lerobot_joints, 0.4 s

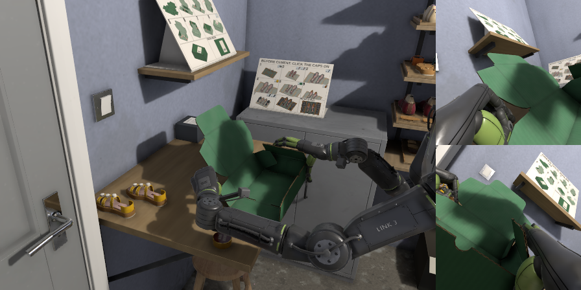R joints 6 8 -28 130 -24 -65 30, 493 -89 974, 60 3 -80, 80 1 60, 96, tips 15 -37 106, 20 129 107, 4 131 108, -13 130 105, -31 125 83. L joints 48 17 -14 48 107 -61 -61, 667 126 969, 17 -79 -58, -61 38 -70, 0, tips 21 -44 80, 17 -48 125, 6 -43 75, -10 -40 66, -22 -38 60. Torso joints 445. Base. Camera 239 960 1515, 41 -81 -41, -89 -46 1
{"right_j1.pos": 6.1, "right_j2.pos": 8.4, "right_j3.pos": -28.3, "right_j4.pos": 130.0, "right_j5.pos": -23.9, "right_j6.pos": -64.6, "right_j7.pos": 30.1, "right_grip.pos": 100, "right_thumb_x.pos": 15.1, "right_thumb_y.pos": -36.6, "right_thumb_z.pos": 105.9, "right_index_x.pos": 20.1, "right_index_y.pos": 129.3, "right_index_z.pos": 106.8, "right_middle_x.pos": 3.8, "right_middle_y.pos": 130.7, "right_middle_z.pos": 108.1, "right_ring_x.pos": -12.9, "right_ring_y.pos": 130.4, "right_ring_z.pos": 104.6, "right_little_x.pos": -30.9, "right_little_y.pos": 125.2, "right_little_z.pos": 83.2, "left_j1.pos": 47.7, "left_j2.pos": 16.8, "left_j3.pos": -14.4, "left_j4.pos": 47.7, "left_j5.pos": 106.9, "left_j6.pos": -61.1, "left_j7.pos": -60.7, "left_grip.pos": 0, "left_thumb_x.pos": 21.2, "left_thumb_y.pos": -43.9, "left_thumb_z.pos": 80.3, "left_index_x.pos": 17.1, "left_index_y.pos": -48.1, "left_index_z.pos": 124.6, "left_middle_x.pos": 5.9, "left_middle_y.pos": -43.3, "left_middle_z.pos": 74.8, "left_ring_x.pos": -10.1, "left_ring_y.pos": -39.8, "left_ring_z.pos": 66.5, "left_little_x.pos": -22.2, "left_little_y.pos": -38.4, "left_little_z.pos": 60.1, "t1.pos": 445.5, "forward.pos": 0.0, "left.pos": 0.0, "turn_left.pos": 0.0}

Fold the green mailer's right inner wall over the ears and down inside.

{"right_j1.pos": 6.0, "right_j2.pos": 8.5, "right_j3.pos": -28.2, "right_j4.pos": 130.0, "right_j5.pos": -23.4, "right_j6.pos": -64.7, "right_j7.pos": 29.8, "right_grip.pos": 100, "right_thumb_x.pos": 14.9, "right_thumb_y.pos": -36.6, "right_thumb_z.pos": 106.2, "right_index_x.pos": 22.1, "right_index_y.pos": 126.6, "right_index_z.pos": 109.4, "right_middle_x.pos": 3.8, "right_middle_y.pos": 130.0, "right_middle_z.pos": 107.8, "right_ring_x.pos": -12.9, "right_ring_y.pos": 130.4, "right_ring_z.pos": 104.6, "right_little_x.pos": -31.1, "right_little_y.pos": 125.0, "right_little_z.pos": 83.2, "left_j1.pos": 51.1, "left_j2.pos": 16.2, "left_j3.pos": -13.4, "left_j4.pos": 44.4, "left_j5.pos": 110.2, "left_j6.pos": -73.9, "left_j7.pos": -69.7, "left_grip.pos": 0, "left_thumb_x.pos": 21.7, "left_thumb_y.pos": -44.2, "left_thumb_z.pos": 79.9, "left_index_x.pos": 17.1, "left_index_y.pos": -47.0, "left_index_z.pos": 124.5, "left_middle_x.pos": 5.9, "left_middle_y.pos": -43.3, "left_middle_z.pos": 74.7, "left_ring_x.pos": -10.2, "left_ring_y.pos": -39.1, "left_ring_z.pos": 67.1, "left_little_x.pos": -21.7, "left_little_y.pos": -39.0, "left_little_z.pos": 60.9, "t1.pos": 445.5, "forward.pos": 0.2, "left.pos": -0.1, "turn_left.pos": 0.0}
